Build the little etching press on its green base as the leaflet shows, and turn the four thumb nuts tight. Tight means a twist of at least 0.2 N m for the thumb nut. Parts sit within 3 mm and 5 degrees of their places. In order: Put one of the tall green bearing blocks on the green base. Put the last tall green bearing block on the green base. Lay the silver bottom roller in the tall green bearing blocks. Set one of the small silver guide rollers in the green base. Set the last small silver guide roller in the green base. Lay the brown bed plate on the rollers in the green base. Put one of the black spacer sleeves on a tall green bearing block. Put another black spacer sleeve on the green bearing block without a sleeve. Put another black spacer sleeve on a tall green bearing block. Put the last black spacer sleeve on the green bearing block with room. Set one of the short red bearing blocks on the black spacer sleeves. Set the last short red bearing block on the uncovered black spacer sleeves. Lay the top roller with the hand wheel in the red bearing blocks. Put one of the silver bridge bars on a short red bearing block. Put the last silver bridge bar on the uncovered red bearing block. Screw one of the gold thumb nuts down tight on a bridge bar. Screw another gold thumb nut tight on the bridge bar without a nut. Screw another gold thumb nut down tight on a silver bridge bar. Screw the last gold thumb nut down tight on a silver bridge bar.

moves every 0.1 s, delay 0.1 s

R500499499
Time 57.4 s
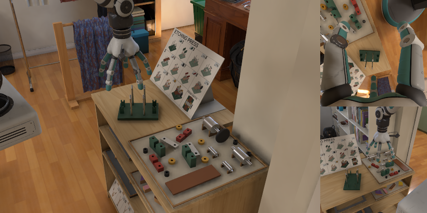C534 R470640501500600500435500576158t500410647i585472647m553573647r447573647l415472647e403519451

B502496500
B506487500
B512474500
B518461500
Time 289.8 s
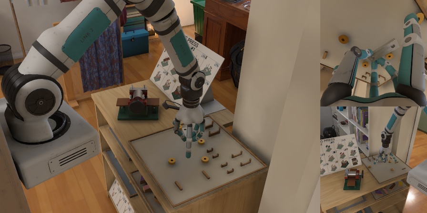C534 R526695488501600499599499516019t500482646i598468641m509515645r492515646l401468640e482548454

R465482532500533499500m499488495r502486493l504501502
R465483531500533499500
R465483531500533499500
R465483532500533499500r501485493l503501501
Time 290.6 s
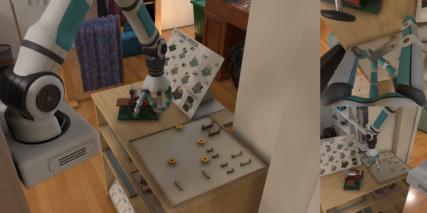C534 R494681518504600496565494424018t500482647i595469643m509514645r491514646l409470645e458539466

R465483532501533498500
R465484531501533498500l500500499
R465485531501531498500t500517490m501488495r500485494l500500499
R466487531501528498500
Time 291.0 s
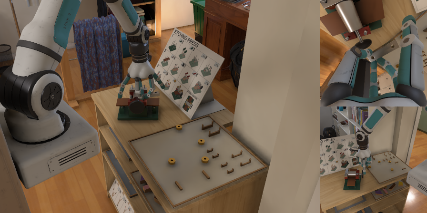C534 R479674532505600495522494403018t500481647i595469643m509514644r491513645l411471645e449538470

R470493527500521499500
R476502521500512500500
R485510513501505500500
R493516505m502489496r499486494l500500501
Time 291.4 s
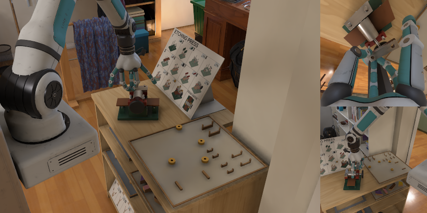C534 R470674542505600493502493400018t500481647i595469643m509514645r491513646l411471644e445541474

R498515500
hold
hold
Rt500518489m503489496r498486494
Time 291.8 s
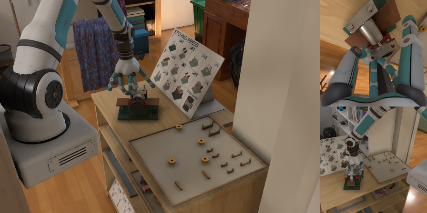C534 R469679543505600494501494400018t500481647i595469643m510514645r491513646l411471645e445544477

hold
hold
hold
Rt500519489m503489496r497486494
hold
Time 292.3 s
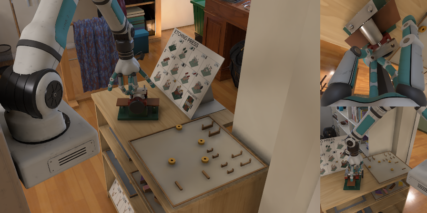C534 R469679543505600494501494400018t500481647i595469643m510514645r491513646l411471645e445544477

hold
R500499498500500501500
R501500498500500503500m504489497r496486495
R501502498501500503500
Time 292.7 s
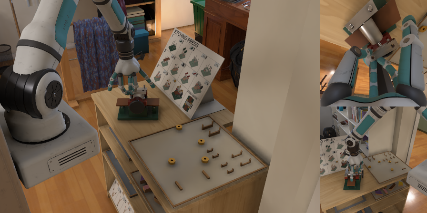C534 R469679542504600494501494400019t500481647i595469643m510514645r491513645l411471645e445544477

R501503499
R500504499
R500504499
R500503498
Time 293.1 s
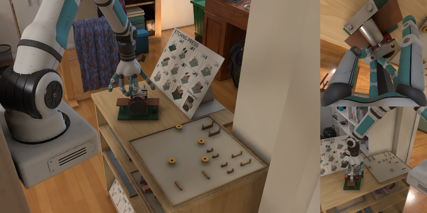C534 R469681542502600495501495400019t500481647i595469643m510514645r490513646l411471645e446545478

R500503498
R500504498
R500505499
R500504499
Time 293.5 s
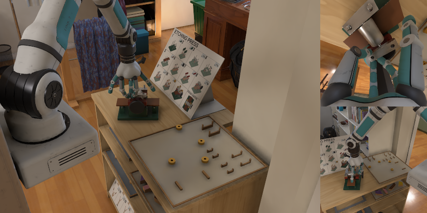C534 R469683542502600495502495400019t500481647i595469643m511514645r490513646l411471645e446546479

R499504499
R499503499
R500504499
R501503499
